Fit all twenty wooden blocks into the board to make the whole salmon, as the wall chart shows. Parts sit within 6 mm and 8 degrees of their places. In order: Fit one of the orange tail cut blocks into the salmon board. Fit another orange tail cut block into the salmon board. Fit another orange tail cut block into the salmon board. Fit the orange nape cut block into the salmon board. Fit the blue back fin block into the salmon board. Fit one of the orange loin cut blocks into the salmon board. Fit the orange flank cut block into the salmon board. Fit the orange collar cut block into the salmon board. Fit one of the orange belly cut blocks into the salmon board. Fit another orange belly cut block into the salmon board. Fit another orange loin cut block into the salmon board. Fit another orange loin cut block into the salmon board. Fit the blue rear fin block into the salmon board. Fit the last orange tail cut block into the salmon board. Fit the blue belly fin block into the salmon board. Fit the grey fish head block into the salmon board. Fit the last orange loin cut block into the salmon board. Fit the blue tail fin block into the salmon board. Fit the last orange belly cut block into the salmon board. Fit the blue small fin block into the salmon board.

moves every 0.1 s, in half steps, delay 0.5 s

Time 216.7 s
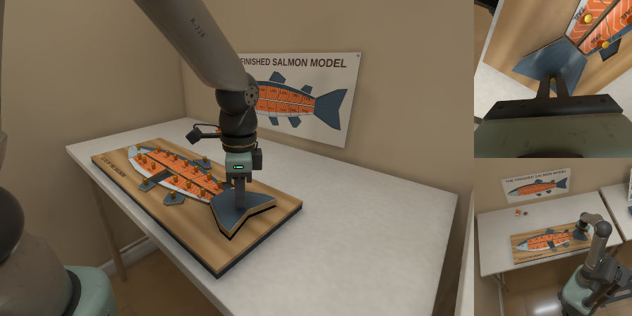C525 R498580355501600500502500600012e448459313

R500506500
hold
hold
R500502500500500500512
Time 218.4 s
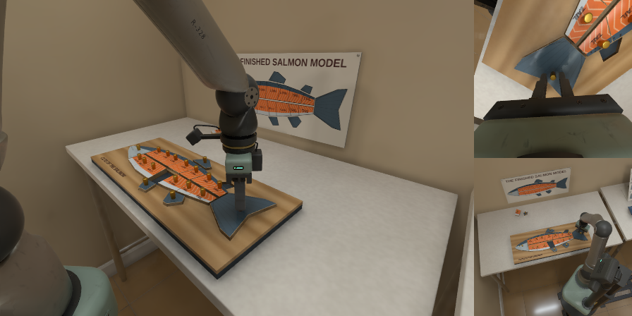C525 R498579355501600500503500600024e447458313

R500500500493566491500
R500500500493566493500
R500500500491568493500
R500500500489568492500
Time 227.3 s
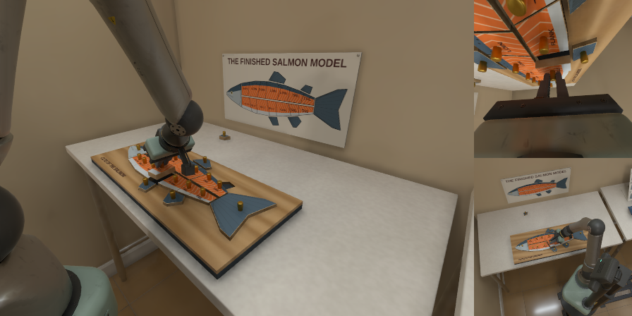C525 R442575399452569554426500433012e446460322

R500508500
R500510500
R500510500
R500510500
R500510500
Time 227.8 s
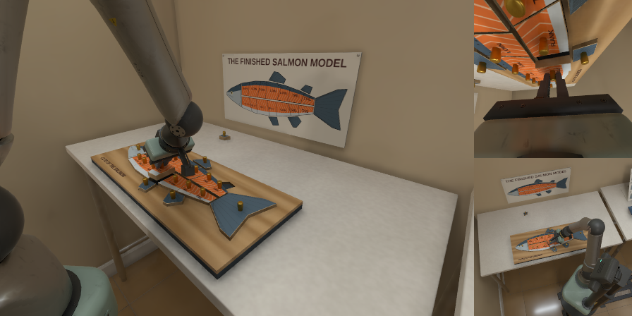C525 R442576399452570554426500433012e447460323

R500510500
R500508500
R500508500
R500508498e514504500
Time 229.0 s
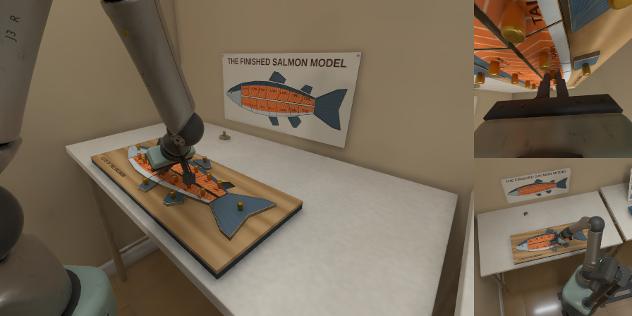C525 R442581399452569554426500433012e452462325

R500492500
R500482502
R503466508
R508458517498502498507
R518468543496506497500
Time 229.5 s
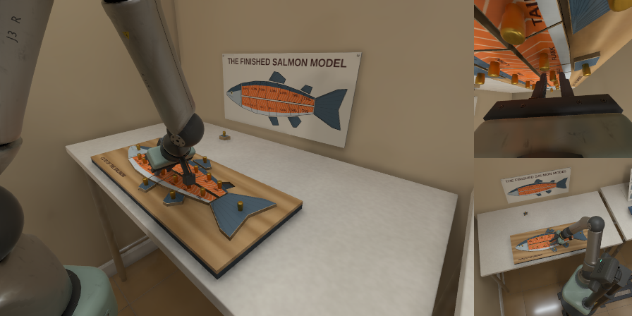C525 R442581399452569554426500433025e452463325

R529484572496510497500
R540496594495514495500
R545498603495516495500
R546500609495518495500
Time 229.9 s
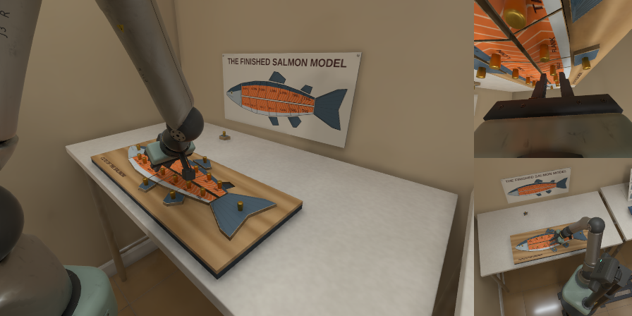C525 R442577400452569554426500433025e449461323

R548500609493518495500
R546498609493516495500
R548500611493518495500
R548500611495518495500
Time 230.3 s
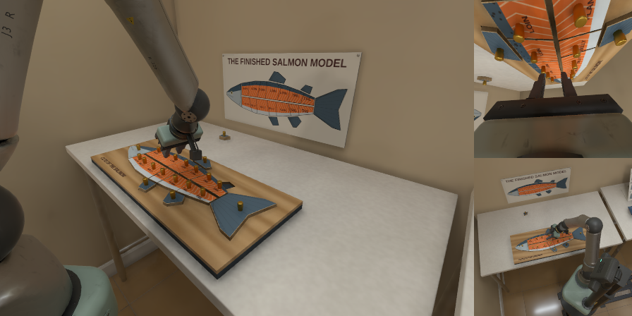C525 R448573414458573554421500438032e449462328

R546500611495516493500
R548500609493518495500
R546500609493518495500
R546500609493518495500
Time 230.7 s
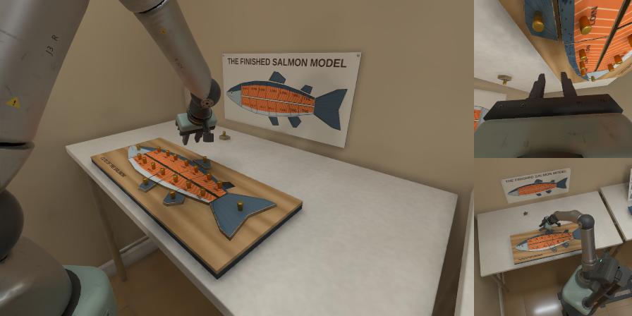C525 R458572438466577555414499448032e452469342

R546500609492516497500
R543500601494514497500
R537502584494514497500
R523506556
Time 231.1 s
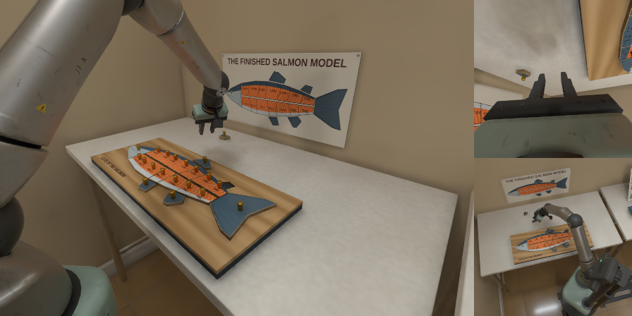C525 R469573462476581554408499460032e451480359

R512510530500504498500
hold
R502502502
hold
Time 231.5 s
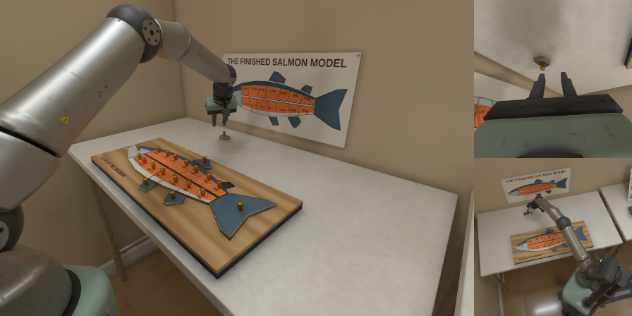C525 R479572485484585551404499471032e449499377

hold
R500514500
R500528500
R500540502
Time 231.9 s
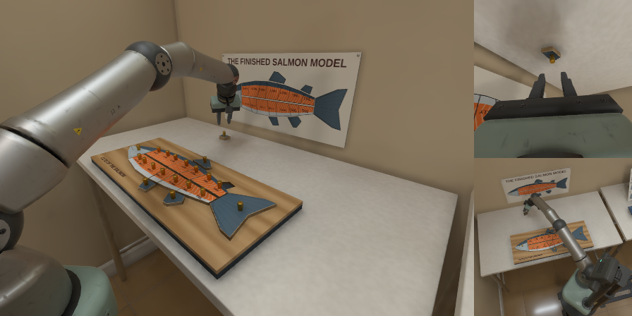C525 R482574493487586550403500475032e450511383

R500542502
R500538500
R500526500
R500516498
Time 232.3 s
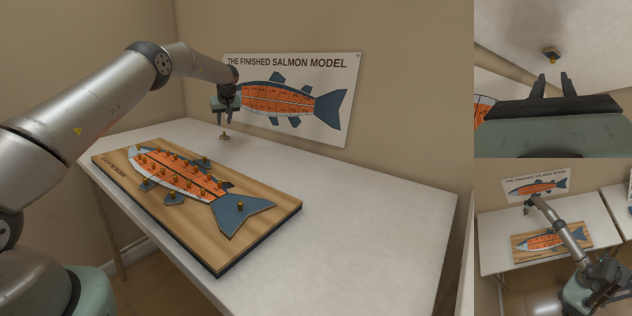C525 R482575493487586550403500475032e450511383

R500510500
hold
hold
R500500500500500500468
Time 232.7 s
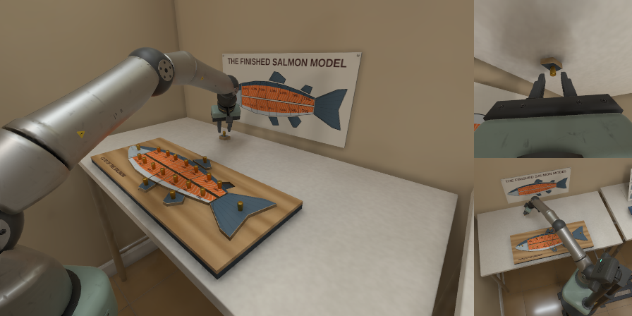C525 R482583493487586550403500475032e451514384

hold
hold
hold
hold
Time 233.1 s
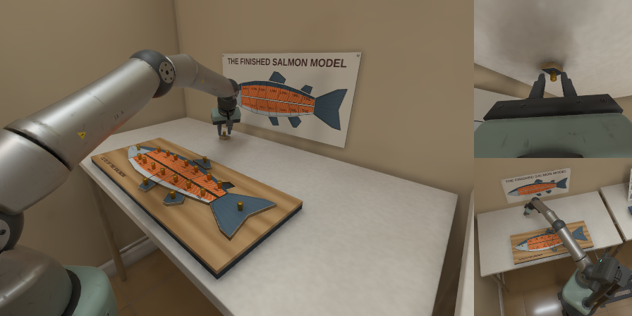C525 R482586493487586550403500475032e451515384

hold
R500492500
R500482500
R500458498
R501438494500496500500
R501432476500482500500
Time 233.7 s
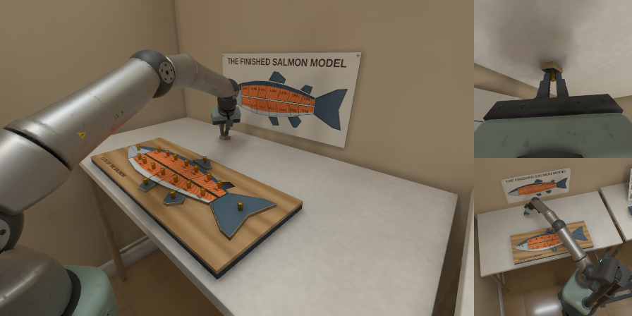C525 R482586493487585550403500475012e451515384

R502444456500466500500
R503464432500450502500
R505486416498436502500
R506496408498430500500
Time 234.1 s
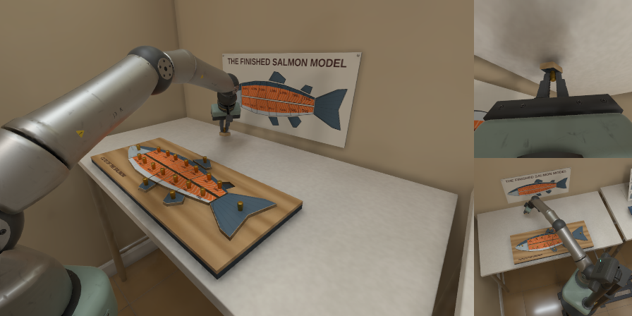C525 R482579493487585550403500475012e450513384

R503500406500430500500
R503500404500428502500
R505502402498428502500
R507504404498428502500
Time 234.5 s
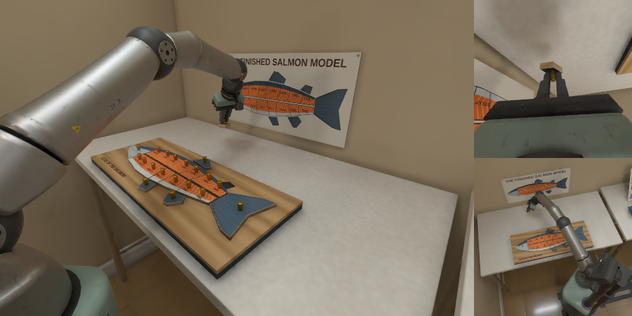C525 R483569481473586544415501447012e455504378

R505502404498428500500
R507502402498428500500e517494482
R505500402498428500500e513488482
R509502404498428500500
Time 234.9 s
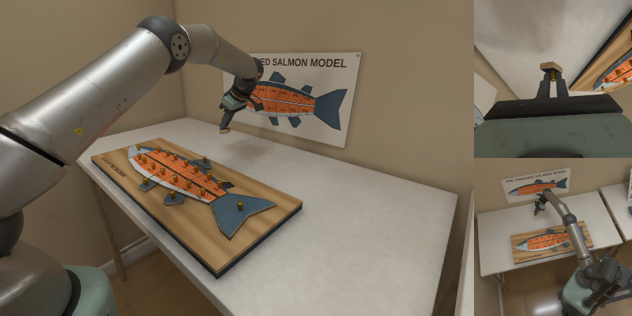C525 R484569461454585525454501411012e463501371

R509502404498428500500
R507500404498430500500
R507500402498430500500
R509500404498428500500
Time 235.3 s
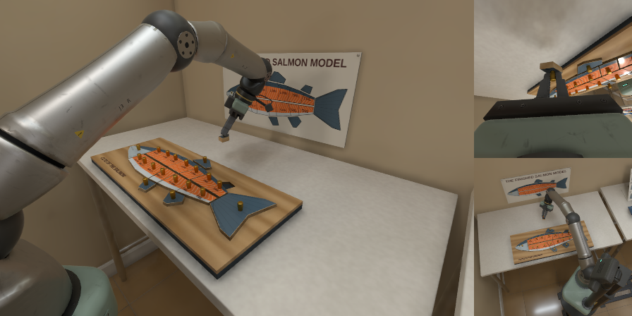C525 R485569440448586498505501400012e467500367

R511500405498428500500
R511500405498428500500
R508500408498430500500
R509502418500436500500
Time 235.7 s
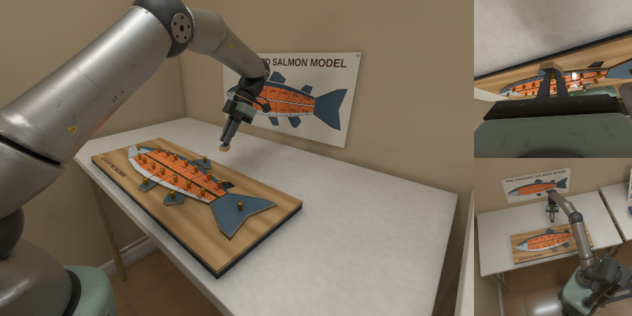C525 R486569419457586472555501417012e467494362

R507506430500446498500
R504520454498466498500
R503532480498484500500
R503530494500494500500
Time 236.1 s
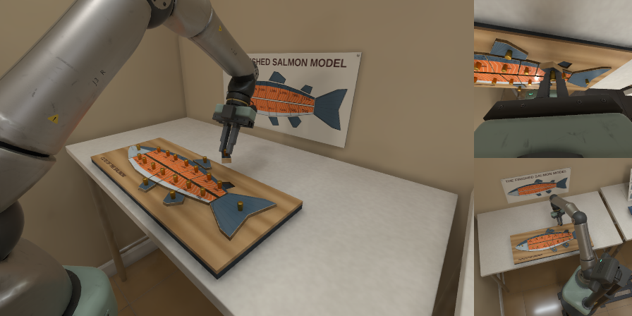C525 R488569398477586453590501457012e462483354

R500520498
R498514500
R500512500
R500508500
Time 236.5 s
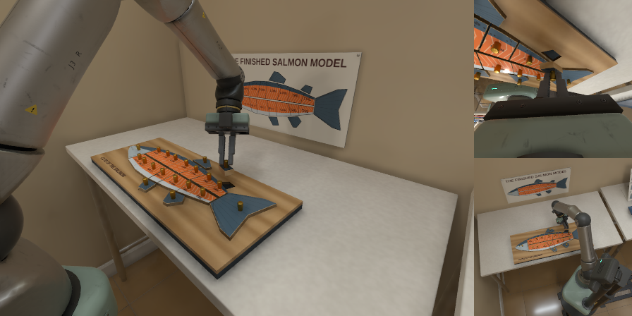C525 R489572385494585448599500489012e457474347

R500506500e510504499
hold
hold
hold
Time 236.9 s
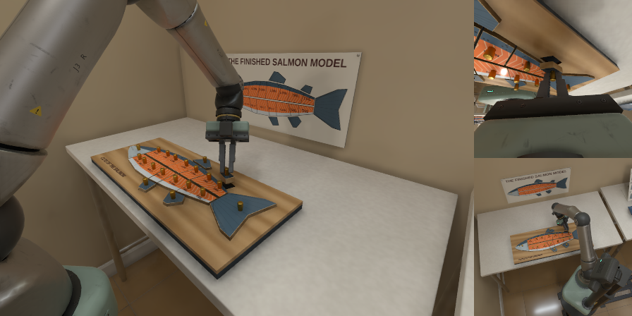C525 R490576385495586448600500490012e458475348

hold
R500502500
R500504500
R500506500
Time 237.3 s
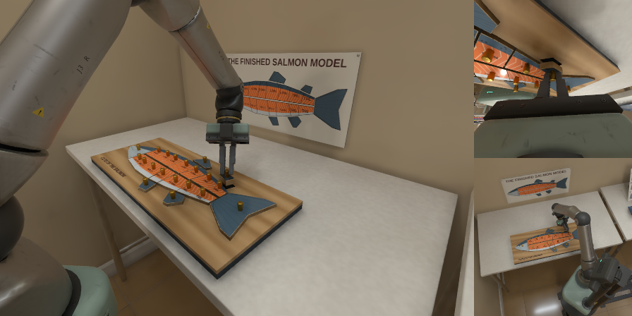C525 R490577385495586448600500490012e459476348

R500508500
R500508500
R500508500
R500508500
R500510500
R500510500
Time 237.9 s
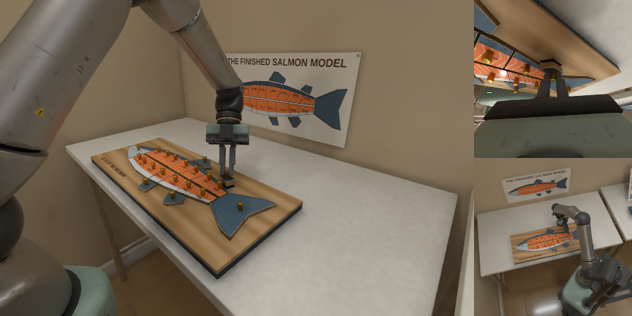C525 R490578385495586449600500490012e459476348

R500508500
hold
hold
R500502500500500500513
